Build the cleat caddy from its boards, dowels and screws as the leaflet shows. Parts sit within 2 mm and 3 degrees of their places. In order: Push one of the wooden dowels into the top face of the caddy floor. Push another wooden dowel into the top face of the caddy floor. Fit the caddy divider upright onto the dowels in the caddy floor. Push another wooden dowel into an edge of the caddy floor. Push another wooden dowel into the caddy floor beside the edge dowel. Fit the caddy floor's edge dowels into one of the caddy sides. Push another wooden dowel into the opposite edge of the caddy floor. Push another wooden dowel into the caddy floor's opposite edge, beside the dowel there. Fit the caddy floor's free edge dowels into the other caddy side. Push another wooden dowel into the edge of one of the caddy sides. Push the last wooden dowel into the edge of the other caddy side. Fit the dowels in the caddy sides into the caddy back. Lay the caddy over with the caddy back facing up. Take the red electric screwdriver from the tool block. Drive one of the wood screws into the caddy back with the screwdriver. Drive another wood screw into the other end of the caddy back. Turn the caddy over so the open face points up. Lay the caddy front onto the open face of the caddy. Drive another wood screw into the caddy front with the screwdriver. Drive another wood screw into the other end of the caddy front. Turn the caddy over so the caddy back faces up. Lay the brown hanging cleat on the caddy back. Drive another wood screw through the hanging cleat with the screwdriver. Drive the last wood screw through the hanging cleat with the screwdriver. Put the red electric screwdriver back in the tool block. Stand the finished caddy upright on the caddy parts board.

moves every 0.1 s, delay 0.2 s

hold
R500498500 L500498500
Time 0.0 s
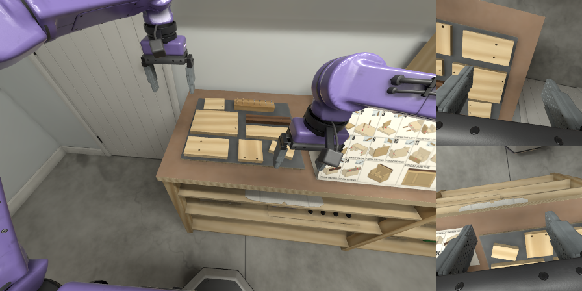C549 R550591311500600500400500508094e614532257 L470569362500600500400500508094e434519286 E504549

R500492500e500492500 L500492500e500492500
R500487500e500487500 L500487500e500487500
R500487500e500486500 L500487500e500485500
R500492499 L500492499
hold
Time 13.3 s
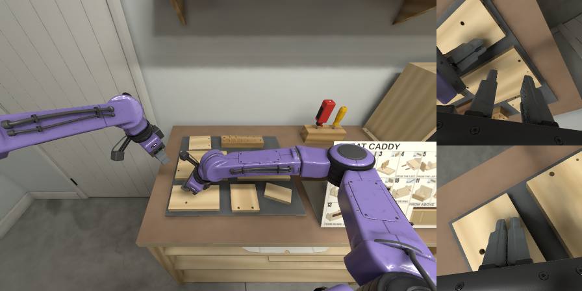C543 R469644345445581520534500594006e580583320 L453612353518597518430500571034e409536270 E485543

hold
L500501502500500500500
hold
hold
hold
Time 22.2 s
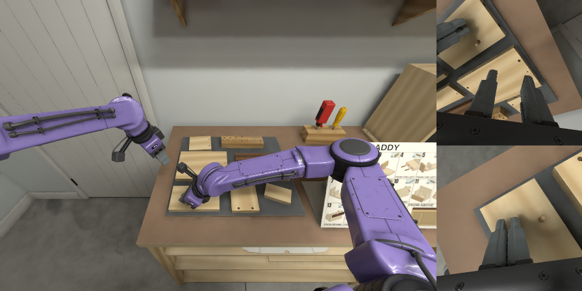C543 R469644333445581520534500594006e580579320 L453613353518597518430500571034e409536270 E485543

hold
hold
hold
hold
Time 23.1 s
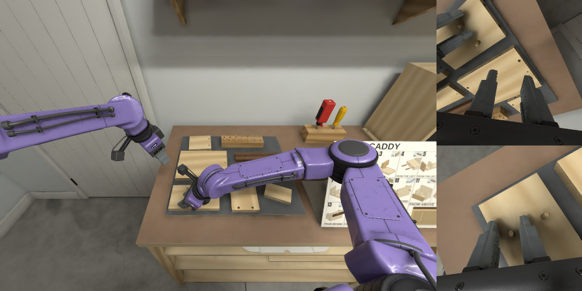C543 R469645332446582520534500594046e580579319 L453612353518597518430500571034e409536270 E485543

R522480513488524494500e506483498 Le500499500
R532489518482537492500e503483498
R537496521479545490500e500480499
R540503520479550489500e498480499
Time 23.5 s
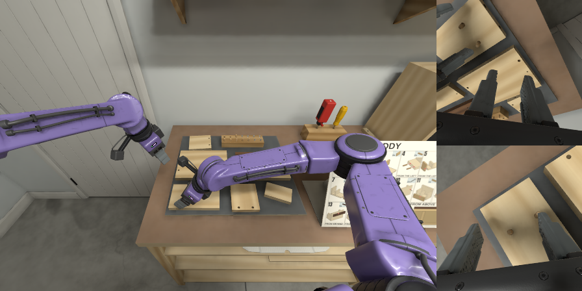C543 R473638335452585521548506588076e582573319 L453611353518597518430500571034e409535270 E485543

R541506518480552488500e496479499
R543506515482553488500e494480499
R545505513484554487500e493480499
R547504512486555487500e494479498
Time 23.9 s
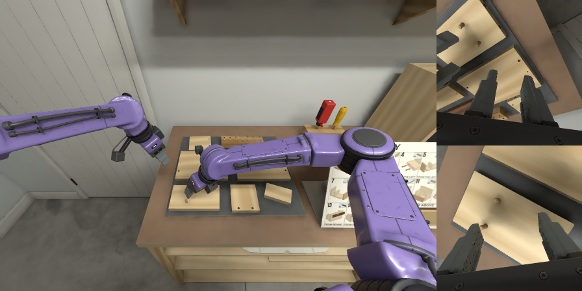C543 R485639341473594520586514548076e581568319 L453612353518597518430500571034e409536270 E485543

R548503510489555486500e493480498
R549501509491556485500e494478497
R550500507493556484500e493479497
R551499505496556483500
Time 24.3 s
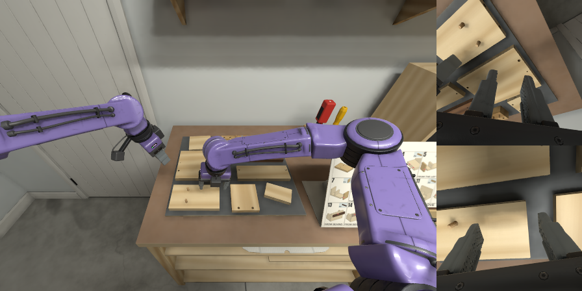C543 R500640344497599514599505490076e580561318 L453612353518597518430500571034e409536270 E485543

R551498504498555482500
R551496503501555481500
R550495502503554480500e488478495
R549494501506554479500e486479495
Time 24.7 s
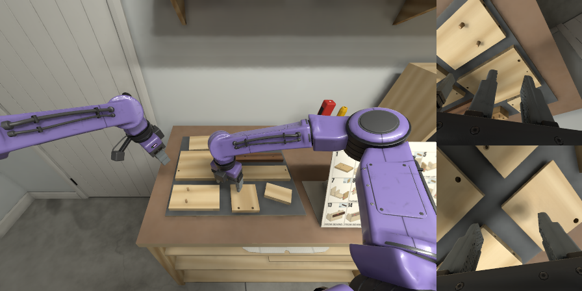C543 R516640346520598504575487435076e577554317 L453612353518597518430500571034e409536270 E485543

R548494500508553478500e483481496
R548494500511552476500e480480496
R548496500513550476500e479482496
R546499500513545477500e481487497
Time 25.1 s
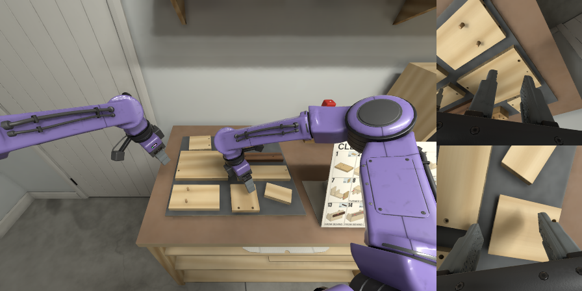C543 R533639346542590490515482403076e573548315 L453612353518597518430500571034e409536270 E485543

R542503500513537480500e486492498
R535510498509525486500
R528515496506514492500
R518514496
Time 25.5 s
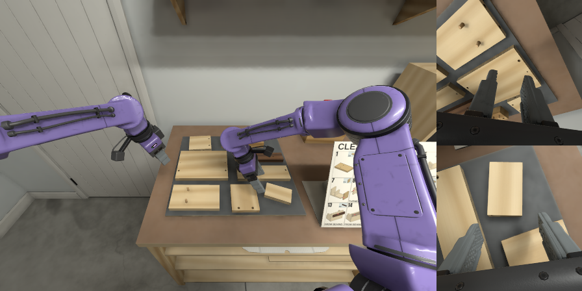C543 R545639346554582481473495404076e568544314 L453612353518597518430500571034e409536270 E485543

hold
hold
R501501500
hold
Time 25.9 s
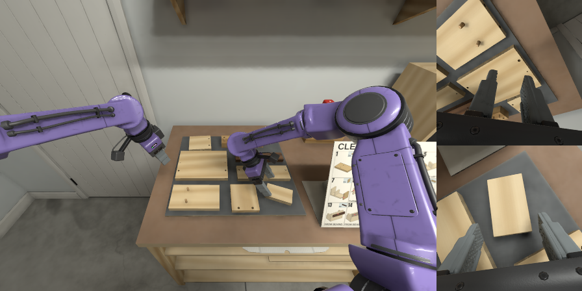C543 R551643345556580479465500406076e569545314 L453612353518597518430500571034e409536270 E485543

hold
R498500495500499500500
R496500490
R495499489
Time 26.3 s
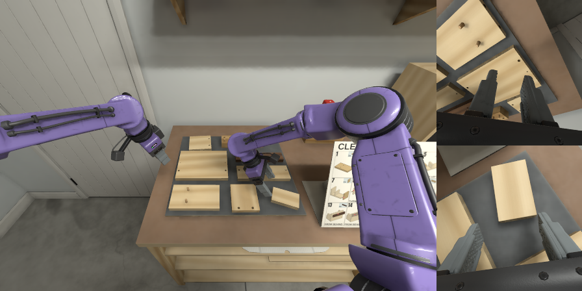C543 R551643345556580479465500406076e570545315 L453612353518597518430500571034e409536270 E485543

hold
hold
R500500499
hold
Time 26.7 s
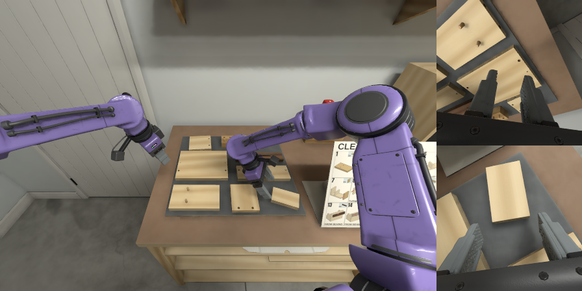C543 R550643342556580480465501406076e569544314 L453612353518597518430500571034e409536270 E485543

hold
R504506499
R508511497
R511516496
R512517496500499500500
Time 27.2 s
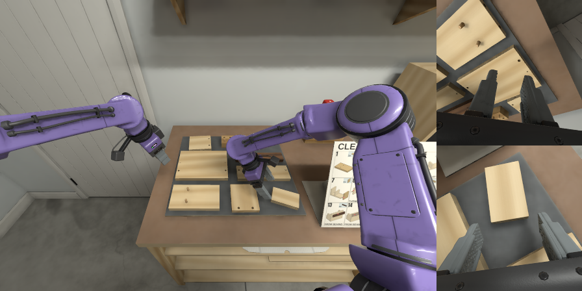C543 R550643342556580480465500406076e570545314 L453612353518597518430500571034e409536270 E485543

R510515496e507509503
R508511497
R505507497
hold
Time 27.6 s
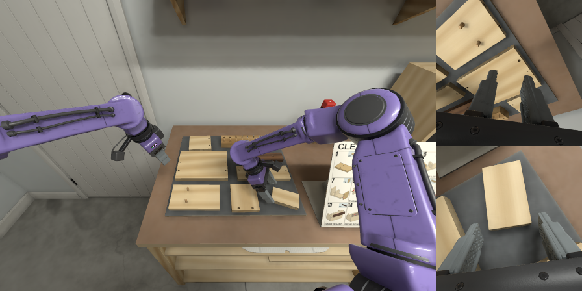C543 R554648341557580480466500406076e572547315 L453612353518597518430500571034e409536270 E485543

hold
hold
hold
R500500500500500500460
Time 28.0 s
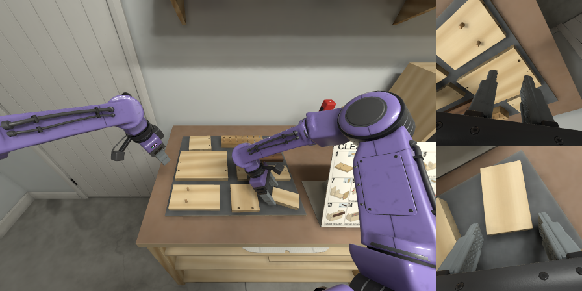C543 R555650340557580480466500406076e572548315 L453612353518597518430500571034e409536270 E485543

R500500500500500500460
R500500500500500500460
R500500500500500500490
R500500500500500500490
R500500500500500500490
hold
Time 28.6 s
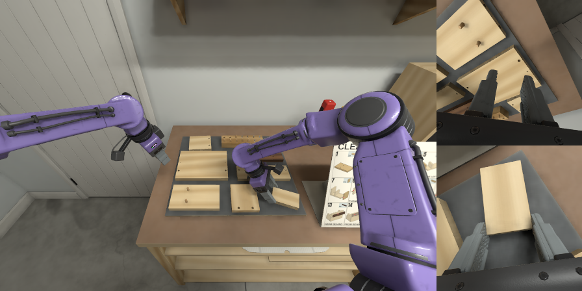C543 R555650340557580480466500406059e572548315 L453612353518597518430500571034e409536270 E485543

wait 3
R500485500
R499469501499501500500
R490451502497507504500e507477486
R480442504494515508500e505478487
R467442506490524514500e501485491
R458447509487531518500e496493497
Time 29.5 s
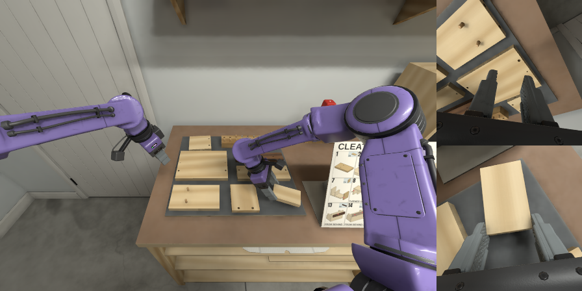C543 R553640341554581477463498407059e574542311 L453612353518597518430500571034e409536270 E485543

R451453512485534520500e492502503
R447456514484536521500
R445458515484536522500
R444459516484537523500
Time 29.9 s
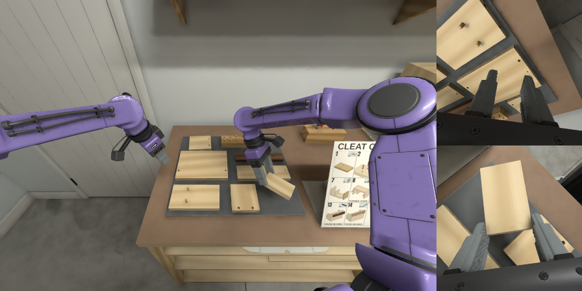C543 R541624343527584453437478425059e572540311 L453612353518597518430500571034e409536270 E485543

R444461517485537523500
R446463518485537522500
R451467517485534521500
R458471516486531519500
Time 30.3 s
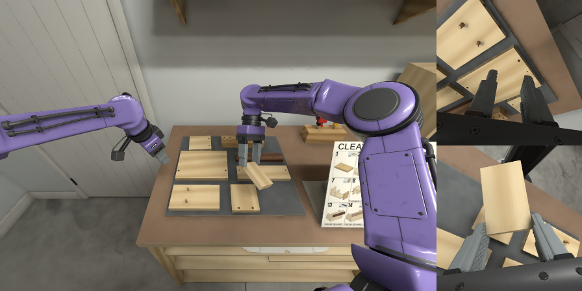C543 R523611348485576437423451459059e571544314 L453612353518597518430500571034e409536270 E485543

R466475513489525515500
R474480511492519511500
R483486507495512507500
hold
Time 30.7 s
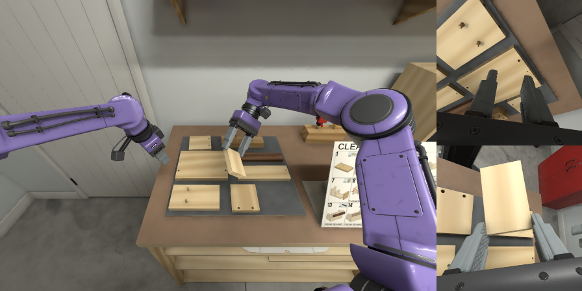C543 R510602353451561438426433492059e573547314 L453612353518597518430500571034e409536270 E485543

hold
hold
hold
L509495497498496496503
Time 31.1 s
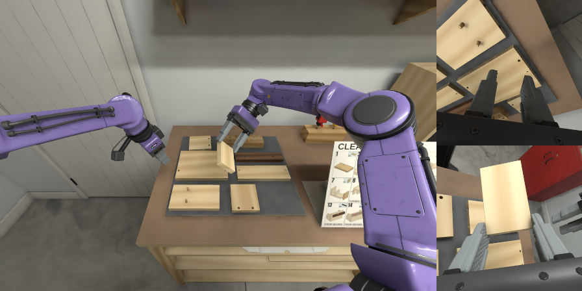C543 R507600355444557440429429500059e573547315 L453612353518597518430500571034e409536270 E485543

L520490495496490490500
L536482491491483483500
L548476489486476477500
L559471486482472473500
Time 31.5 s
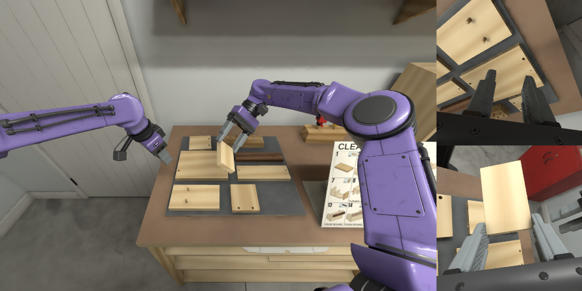C543 R507600355444557440429429500059e574547315 L458610352525595516424509565037e409535270 E485543

L566468485478471470500
L569469484475471470500
L570471485473472471500e507506509
L565478486474475475500e508509511
